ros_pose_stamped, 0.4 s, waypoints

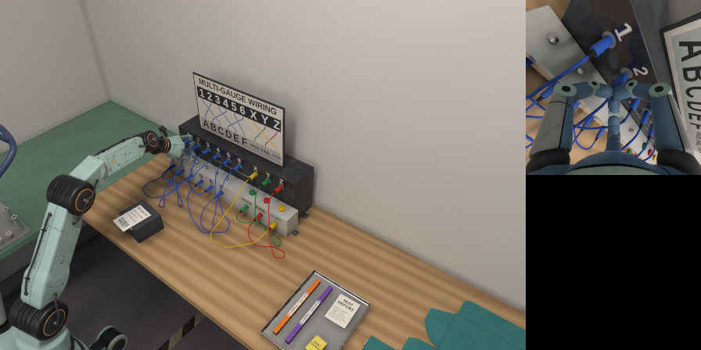R 755 130 153, 79 -1 -61, 30 -87 40, 2, tips 0 -10 132, 6 4 130, -8 6 132. Base. Camera -121 -981 1186, 58 49 -65, 63 -78 -3
pose: {position: {x: 0.7552, y: 0.1297, z: 0.1529}, orientation: {x: 0.868, y: 0.229, z: 0.426, w: 0.116}}
gripper: {position: 0.0017}
thumb: {thumb_x: 0.0000, thumb_y: -0.0096, thumb_z: 0.1322}
index: {index_x: 0.0063, index_y: 0.0037, index_z: 0.1301}
middle: {middle_x: -0.0079, middle_y: 0.0056, middle_z: 0.1323}
base: {forward: 0.0000, left: 0.0000, turn_left: 0.000}

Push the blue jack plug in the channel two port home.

pose: {position: {x: 0.7605, y: 0.1299, z: 0.1556}, orientation: {x: 0.868, y: 0.229, z: 0.426, w: 0.116}}
gripper: {position: 0.0000}
thumb: {thumb_x: 0.0000, thumb_y: -0.0030, thumb_z: 0.1277}
index: {index_x: 0.0006, index_y: 0.0007, index_z: 0.1266}
middle: {middle_x: -0.0005, middle_y: 0.0001, middle_z: 0.1259}
base: {forward: 0.0001, left: -0.0001, turn_left: 0.000}
